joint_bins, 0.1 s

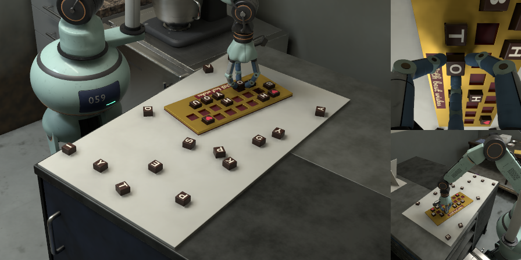R joints -43 34 100 -3 42 70, 376 359 968, 0 1 -100, 91 -41 0, 30, tips 0 -23 146, 20 12 146, -19 11 146. Torso joints 322. Base. Camera 1744 -713 1962, -69 46 -56, 54 84 3

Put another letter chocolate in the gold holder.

128 129 128 128 127 128 27 128 128 128 128 128 128 128 128 128 128 128 128 128
